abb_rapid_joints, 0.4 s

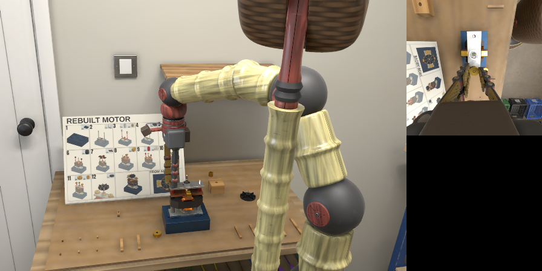R joints -16 -1 21 89 -1 70 116, 533 143 176, 1 -1 -100, -99 17 -1, 23. Torso joints 23. Base. Camera -439 520 766, 83 -40 -39, -42 -91 5
MoveAbsJ [-16.1,-0.9,21.1,89.1,-0.7,70.3,116.1], vmax, fine, tool0;
g_MoveTo 22.7;
Set_torso [23.1];
Set_base [0.0,0.0,0.0];

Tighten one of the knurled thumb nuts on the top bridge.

MoveAbsJ [-16.2,-0.8,21.1,89.0,-0.7,70.5,116.1], vmax, fine, tool0;
g_MoveTo 37.7;
Set_base [-0.1,0.0,0.0];
